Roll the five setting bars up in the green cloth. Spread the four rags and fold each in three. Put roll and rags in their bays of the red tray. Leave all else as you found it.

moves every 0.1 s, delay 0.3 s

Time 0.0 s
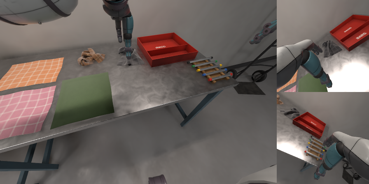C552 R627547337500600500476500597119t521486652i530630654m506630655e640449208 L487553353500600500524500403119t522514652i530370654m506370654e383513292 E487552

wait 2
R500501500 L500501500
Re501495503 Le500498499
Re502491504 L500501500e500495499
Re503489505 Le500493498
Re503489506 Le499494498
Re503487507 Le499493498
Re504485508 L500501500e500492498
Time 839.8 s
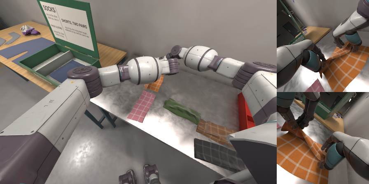C554 R539659423489599504406488531050t521522654i530593655m505593654e624578323 L524646389490599509571514431000t523447651i530428654m506431652e446580318 E486554

hold
R500501499t500502500i500498500m500499501
R500501498t500505499i500496499m500499500
R500501498t501516497i499490498m501495499
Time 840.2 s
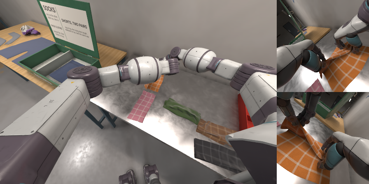C554 R539662424489599504406488531050t521522654i530593655m505593654e623579323 L525646389490599509571514431000t523447651i530428654m506431652e446580318 E486554

R499501498t503527494i499483497m501491498
R499500498t503531491i499481495m501489497
R500499498500500499500t502523493i500484496m500490498e501495502
R500500498t501511497i500491498m500492499
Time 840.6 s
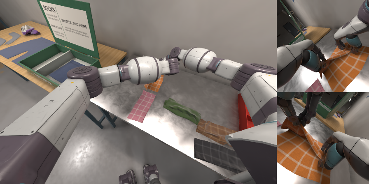C554 R539663423489599504406488531036t522532652i530586653m506590654e624579322 L525646389490599509571514431000t523447651i530428654m506431652e446580318 E486554

R500500498t500501501i500497500m500496500
R500501498t499498502i500498501m500498501 L500501500
R500500498499500499500t499496503i500499501
R500500498t499494503i500500501m500500501
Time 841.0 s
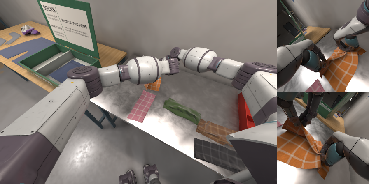C554 R539663422490599504406489531001t524553647i529572651m506578652e624578323 L524646389490599509571514431000t523447651i530428654m506431652e446580318 E486554

R500500498t499494503i500501501m500499501
Rt499495502i500502501
R501500499i500501501
R501501500500500499500t500502500i500498500m500498500
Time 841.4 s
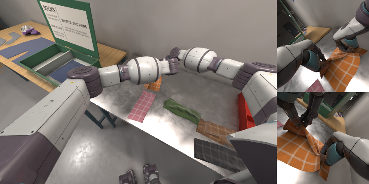C554 R539663421491600503406490532006t522549650i529572652m506577653e624577323 L524646389490599509571514431000t523447651i530428654m506431652e446580318 E486554

R501501500t501504499i500497500
R501500500t501511497i500493498m500496499
Rt502515495i500490497m500494498
R501500499500500499500t502518493i500488495m500493497
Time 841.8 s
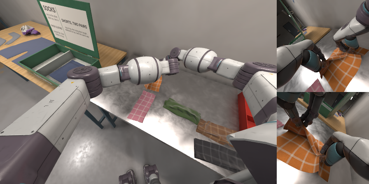C554 R540663421492600503406491532007t522546652i529572653m506576653e625577322 L524646389490599509571514431000t523447651i530428654m506431652e446580318 E486554

R501501499t502519492i500486495m500493498
Rt502521491i500484494m500494499
R501500500499500500500t502521491m500495499
R500500500499500499500t503522490i499483493m500495498
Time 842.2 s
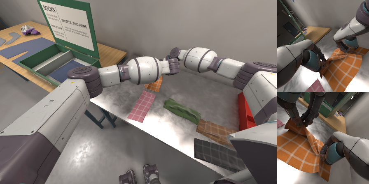C554 R540663421492600503405492532000t523552650i530569653m506569651e625577322 L524646389490599509571514431000t523447651i530428654m506431652e446580318 E486554

Rt503522490i498483493m500495498
Rt503522490
Ri498482493m500495498
Rt504523490m500495498
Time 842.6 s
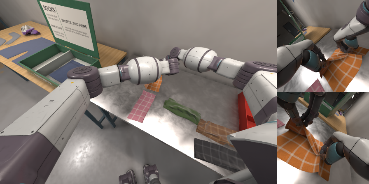C554 R540663421493600502405493532000t522553650i531568653m506567652e625577323 L524646389490599509571514431000t523447651i530428654m506431652e446580318 E486554

Rm501494498
Rt504524490i500481492
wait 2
Rt505525489i501480492
Rm500493498
Rm500493497
hold
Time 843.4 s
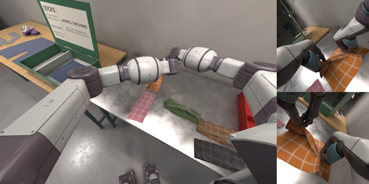C554 R540663421493600502405493532000t521553651i528569654m506567652e625577323 L524646389490599509571514431000t523447651i530428654m506431652e446580318 E486554

Ri496482492m500493497
hold
R500499501t503526489
R500496501t505526488i499481491 L499500500
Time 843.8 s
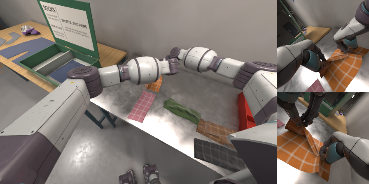C554 R540663421493600502405493532000t522553651i533566654m506566653e625577323 L525646389490599509571514431000t523447651i530428654m506431652e446580318 E486554

R500493501t505526488i500480491m501493497 L498500500500500499500
R500491501 L498500501
R500489502m501492496 L498500500499499499500
R500488502500501501500 L499500500
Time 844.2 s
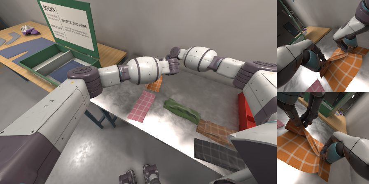C554 R540662421493600502405493532000t519554651i528567654m505566653e625576323 L524646389490599509571514431000t523447651i530428654m506431652e446580318 E486554

R501487502 L498500501499499499500
R501487502 L498500501
R500486503501501500500e503491501 L498499501
R500486503e503490501 L498500500499499499500
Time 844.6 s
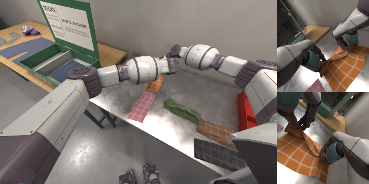C554 R540657421493600502406492532000t520554651i530567654m506566653e626575323 L524646389491599508572512432000t523447651i530428654m506431652e445581318 E486554

R500486502 L498500500
R500488502 L498501500499499499500
R500489502500501501500 L498500501
R501490502
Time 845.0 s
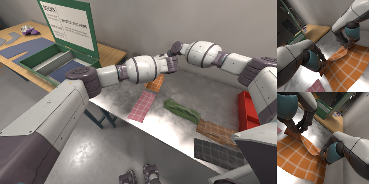C554 R540652423493600503406492533000t520554651i530567654m506566653e627572323 L523646390492599507573511432000t523447651i530428654m506431652e444581318 E486555

R501492501
R500493501 L499500500499500499500
hold
hold
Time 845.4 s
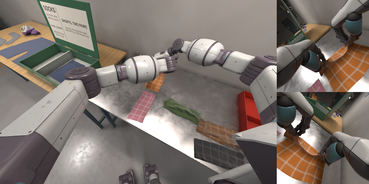C554 R540648423492600503406491534000t521554651i530567654m506566653e628570323 L522646390493600506573509433000t523447651i530428654m506431652e443581317 E486554

hold
hold
hold
hold
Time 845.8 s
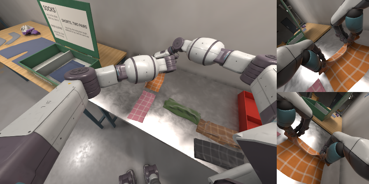C554 R540646424492600503406491534000t521554651i530567654m506566653e628569323 L522646390494600505574508433000t523447651i530428654m506431652e443581317 E486554

hold
hold
hold
hold
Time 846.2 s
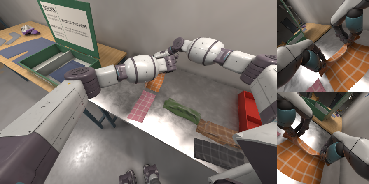C554 R540646424492600503406491534000t521554651i530567654m506566653e628570323 L522646390494600505574508433000t523447651i530428654m506431652e443581317 E486554

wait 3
R503501499 L502501499501499501500
R505502498500501501500 L505502497
R507504496 L508504495501500501500
R508505495501500501500 L510504495501500501500e508500501
R510505495501499502500 L511505494501500502500
R511505495 L512506493501500502500
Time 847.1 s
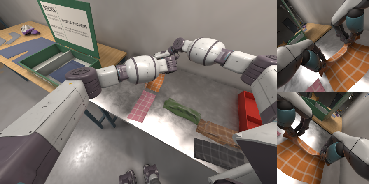C554 R542646423491600503407491534000t521554651i530567654m506566653e629570322 L523646389493600506574509434000t523447651i530428654m506431652e444582317 E486554

R512506494500500502500 L513507492502500502500
R512507493501500502500 L514506492
R512507494501500502500 L514507492502499502500
R512507494501500502500 L513508492
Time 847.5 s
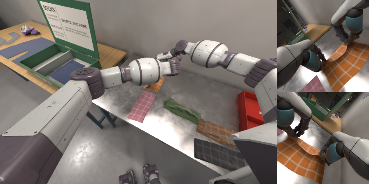C554 R545648421489599504407489534000t521554651i530567654m506566653e632571319 L527648387491599508574512434000t523447651i530428654m506431652e448582317 E486554

R512507494500500502500 L513508493502500502500
R512507494500500502500 L512507494502500502500e514508496
R510507495500500502500 L512506493501500502500e514512494
R510507495 L511507494501499501500e513514493
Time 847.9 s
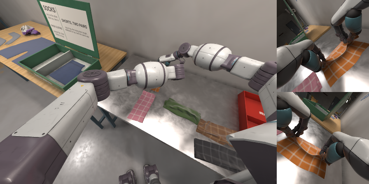C554 R549651419487599505407486534000t520554651i530567654m506566653e636572315 L532651384489599510574515435000t523447651i530428654m506431652e454585317 E486554

R510507495501500501500 L509507495502499501500
R509506496501500502500 L509507495502500502500
R508507495 L510507495501500502500e512508495
R508508495500500501500 L509507495501499501500e512511493
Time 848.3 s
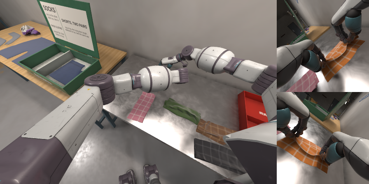C554 R555654416484599505407483534000t520554651i530567654m506566653e638573312 L537654381486598512574518435000t523447651i530428654m506431652e460589314 E486554

R508507496 L509507495501499501500e511512492
R508507496500500501500 L509507496502500501500e511511493
R508507496 L507508496501500501500e510509495
R507506497501501501500 L506507496501499501500
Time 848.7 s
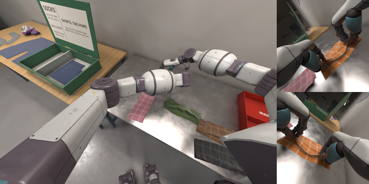C554 R558657414482598506408481534000t520553651i530567654m506566653e640575310 L541657379484598513574521436000t523447651i530428654m506431652e465593312 E486554

R505504498501500501500 L505504497501500501500
R503504498500500501500 L504503498501500501500
hold
R500501500
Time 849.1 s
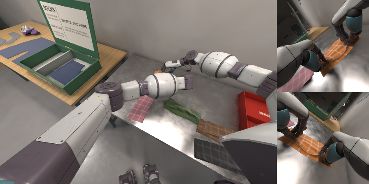C554 R561660413481598507408480534000t520553651i530567654m506566653e642575307 L544660378483597515574523437000t523447651i530428654m506431652e469596310 E486554

R500500500
L500500500
L501500500
R502501499 L503501499
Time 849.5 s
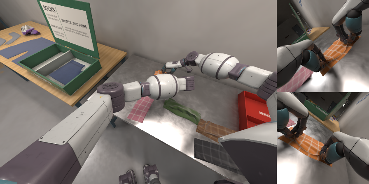C554 R562661413480598507408479534000t520553651i530567654m506566653e642576307 L545661377482597516574524437000t523447651i530428654m506431652e470596309 E486554

R503502499e501497500 L505502497
R504502498 L507502497
R503501499 L507501497t502478490i499519493m500505498
R502501498t504518493i499486494m500495498 L505501498t501484494i500514495m500503499
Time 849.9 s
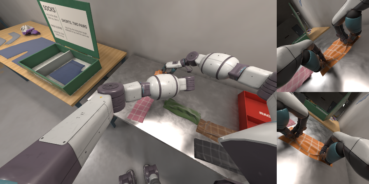C554 R562661412480598507408479534000t520553651i530567654m506566653e642576307 L546661377482597516574524437000t523447651i530428654m506431652e471596309 E486554

R501500499t502504499i500495498m500500499 Lt501486495i500513496m500502500
R501499500t501491501i500505500m500507501 L501499499t500491497i500509497m500501500
R502500500t501493502i500503500m500504501 Lt499502500i499504499m500498501
Rt502489502i500506501m500507502 L501499499t499511501i500497500m500494501
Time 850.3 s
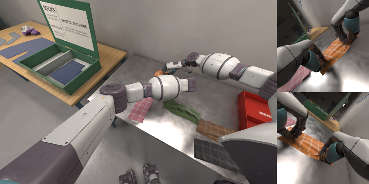C554 R564661412480598507408479534000t520553651i529567654m506566653e642575306 L548662376482597516574524437000t523448651i530428654m506431652e473597309 E486554

R502499499t501494501i500504501m500502501 L501500499t499509502i500499501m500497502
Rt500494500i500506500m500505500 L502500499t499511502i500494501m500495501
Rt499500500i500501500m500500499 Lt499505501i500498500m500498500
R501500500t500497500i500503500m500503500 L501499500t500506500i500495500m500495500
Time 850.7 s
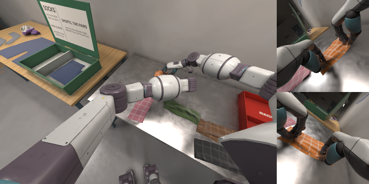C554 R564661412480598507408479534008t522544653i530572655m506573655e643575306 L548661376482597516574524437005t522453652i530428654m506427654e473597309 E486554

R502500499t500499500i500501500 L501499500t500500499i500500499m500500499
R502499499t500495500i500505500m500505500 L501499499t500502500i500497500m500497500
R502499499t500493500i500507500m500508500 L502500499t500505500i500495500m500495500
R504499499t500493500 L503499498t500506500i500493500m500494500
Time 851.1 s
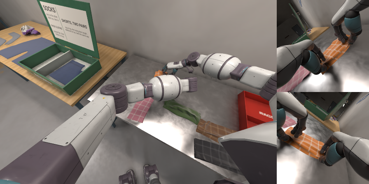C554 R565661412480598507408479534014t521541653i530575655m506575654e643575306 L549661375482597516574524437018t521461653i530423655m506423655e474597309 E486554

R505499498i500504500m500504500 L505498498t500505500i500495500
R507498497 L507498497m500498500
R508497497 L509497497
R508496497 L508496496
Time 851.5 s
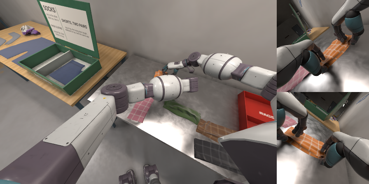C554 R566661411480598507408479534027t521535653i530582655m506582654e644575305 L550661375482597516574524437026t521465653i530419654m506419654e475597308 E486554

R506495497 L507495497
R504493498 L504493498
R502489499500500499500 L502489500499500499500
R501485500499500498500 L500484500498500498500e495492506
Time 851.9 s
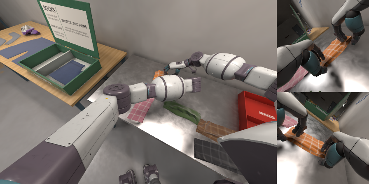C554 R569659410480598507408479534030t521533653i530583655m506583654e645574304 L553659373482597516574524437030t521467653i530417654m506417654e477597308 E486554

R501482499499500498500 L500482500497500497500
R500480500499500498500 L501480500497500497500
R501480500499500498500 L501481500497500497500
R501484500499500498500e502489501 L500484500498500497500
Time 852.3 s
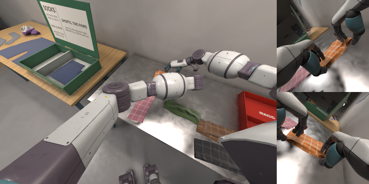C554 R570654409482598507408481534030t521533653i530583655m506583654e647571302 L554654373483598514575522437030t521467653i530417654m506417654e477595309 E486554

R500487500e502490501 L500487500e496492505
R499484499 L499484500499500499500e495479511
R499478497 L498478498e494466517
R498469497 L497469497e493455520
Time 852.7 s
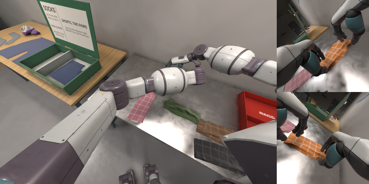C554 R571647409485599506407484534030t521533653i530583655m506583654e649567302 L555647373488599511575516436030t521467653i530417654m506417654e474593311 E486554

R498467496500500499500 L497466495e494453518
R497470496 L497469496e496459514
R498475497 L498475498e498468510
R499488498 L499487499e500483505
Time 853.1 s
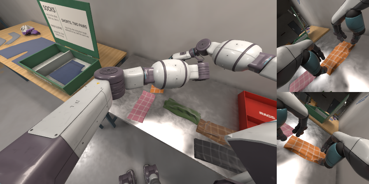C554 R570637408485599506407484534030t521533653i530583655m506583654e651562301 L554637372489599511575516436030t521467653i530417654m506417654e472580317 E486555

hold
hold
hold
R496501496500496500500t500499500i500501500m500501500 L496501496500503500500t500502500i500498500m500498500
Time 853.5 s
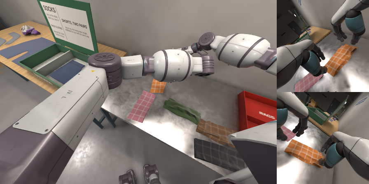C554 R569628407486599506407485534030t521533653i530583655m506583654e653559300 L553628371489599510575515436030t521467653i530417654m506417654e470567321 E486554

R492501492500492500500t500495500i500505500m500505500 L491502492499507500500t500505500i500495500m500495500
R487503488500489499500t500492500i500508500m500508500 L486503488499510500500t500509500i500492500m500491500
R485503487500488498500t500489500i500510500m500510500 L482503486499511500500t500511500i500490500m500489500
R483504484500485498500t500491500i500509500m500509500 L481503483498513500500t500509500i500492500e464505501
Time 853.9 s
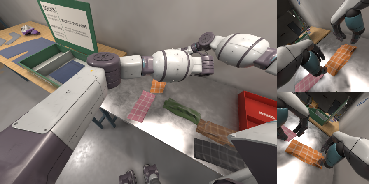C554 R568629406485599505406484531031t521532653i530584655m506584654e652559300 L552629370489599510574515434032t521468653i530416654m506416654e469567321 E486554

R482504483500483499500 L479503481497515499500i500495500m500495500e459512499
R480504481500482499500 L478504479497516499500e456509498
R479504480500481498500 L476505479498517499500e455509495
R479504480500481498500 L476504479498517500500e455505494
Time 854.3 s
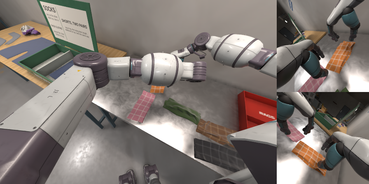C554 R562630400487599503402486512053t521522653i530595655m506595654e650561302 L545630363490599510561514422054t521479653i530405654m506405654e457568322 E486554

R478506479500480498500 L476506478497517499500e455501494
R479506479500480498500 L476505478497517499500e456495494
R478505479500480498500 L476505478498518499500e455492492
R478505479500481498500 L475506478498518500500
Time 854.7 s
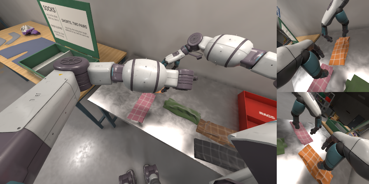C554 R554632391488599501402489485056t521520653i530596655m506596654e647563307 L536632354493599510539511409056t521480653i530404654m506404654e438571320 E486554

R478505479500481498500 L475506478497517500500e455501486
R478506479500481498500 L475506478497517499500e454503483
R477506479500480498500 L476506479497517499500e454498483
R477507479500480497500 L475506479497517499500e455492482
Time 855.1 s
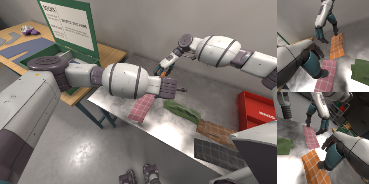C554 R544634382491600499410492458056t521520653i530596655m506596654e641566312 L526634345496600509515509401056t521480653i530404654m506404654e420568317 E486554

R477507478500481497500 L475507478497517499500e456491481
R478508478500482498500 L475508479498517499500e458491479
R479508478500483498500 L476509479498516499500e461492479
R480507481501484498500 L479508481498514499500
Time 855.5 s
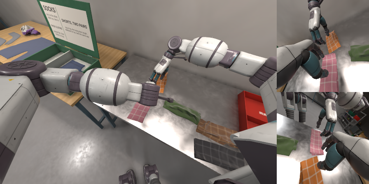C554 R535637373495600498425495434056t521520653i530596655m506596654e634568318 L516637336498600506490505401056t521480653i530404654m506404654e401568310 E486554

R480509482500485499500 L480509483497513499500
R483509484500488499500e485504510 L483509486498511499500
R485509486500491499500 L485510487498508500500
R489509488500494499500 L489511489499505500500
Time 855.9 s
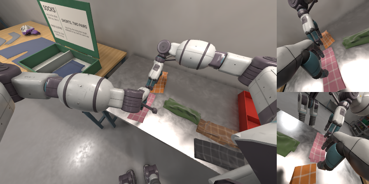C554 R527640364498600499444498417056t521520653i530596655m506596654e627571323 L507640327500600504468504405056t521480653i530404654m506404654e386564302 E486554

R491512490499496500500 L491511492499503500500
R493514493500498500500 L494513495499502500500e493504493
R494516494 L495516497e496506495
R495518494 L496519497e497510495
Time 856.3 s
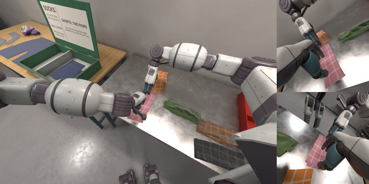C554 R521644358499600499454498411056t521520653i530596655m506596654e622573326 L501645321500600502458502409056t521480653i530404654m506404654e377564295 E486554

R496520495 L496521497e498513494
R496517497 L497517498e499511495
R497513497 L499513498e499508497
R499508498 L500508498
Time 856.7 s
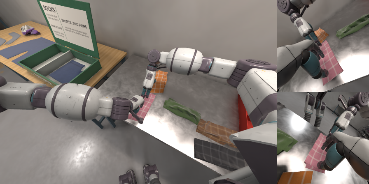C554 R518650356499600499455498411056t521520653i530596655m506596654e620577326 L499650320500600501457501410056t521480653i530404654m506404654e375567292 E486554

hold
hold
hold
R500503499t500501500i500498500m500498500 L500503500t500499500i500501500m500502500
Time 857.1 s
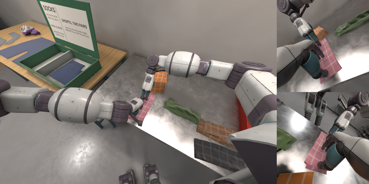C554 R517656355499600499455498411056t521520653i530596655m506596654e618579326 L498656319500600501457501410056t521480653i530404654m506404654e375571291 E486554

R500506499 L500505500
R499508499 L500508499
R499509500 L500509499
R500510499 L499510499
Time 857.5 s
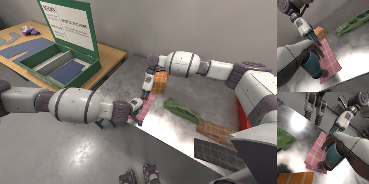C554 R517657355499600499455498411055t521520653i530595655m506596654e619579326 L498657319500600501457501410055t521480653i530405654m506404654e375571291 E486554

R500510499 L500510499
R499508499 L500508499
R499506499 L500506499e500502500
R500503499 Le500499500
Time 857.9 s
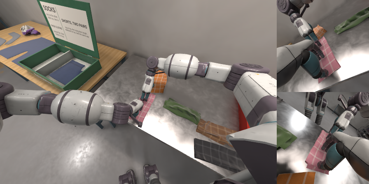C554 R517661354499600499455498411053t521521653i530594655m506594654e618581326 L498661319500600501457501410054t521479653i530405654m506405654e375574290 E486554

hold
hold
hold
hold
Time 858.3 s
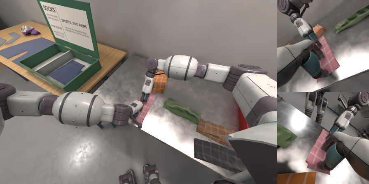C554 R517663354499600499455499411053t521521653i530594655m506594654e617583326 L498663319500600501457501410054t521479653i530405654m506406654e375575290 E486555

R500501500 L500501501
R500502500 L500502501501500499500
R500503500 L501503500
R500503500t501500500 L500503500
R500503500
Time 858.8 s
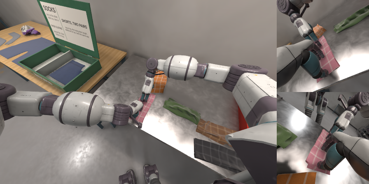C554 R517663354499600499455499411053t521521653i530594655m506594654e617583326 L498663319500600501457501410054t521479653i530405654m506405654e375575290 E486554

Lt501499500
R500503500
Rt501501500
R500503500t500502500i500498500m500498500 Lt501499500i500501500m500501500
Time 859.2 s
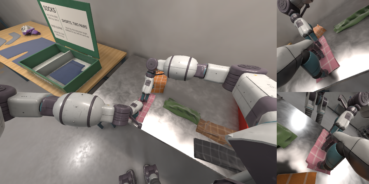C554 R517664355499600499455499411053t521521653i530594655m506594654e617583326 L498664319501600502457502410054t521479653i530405654m506406654e375576289 E486554

R500503499t500504500i500497500m500499500 L501502501t501496500i500502500
R499503498t501512499i500492499m500496500 L501502502t501487498i500508499m500504499
R499503498t502524496i500485497m500493498 L501502503t502475495i500515497m500508498
R499503498t503533492i500480495m500489497 L501501503t503468492i500521495m500511497
R499503498t502527493i500483496m500489498 L502501503t502474493i500518496m500511498
R499501498t501514496m500491499 L502500502t501485496m500509499
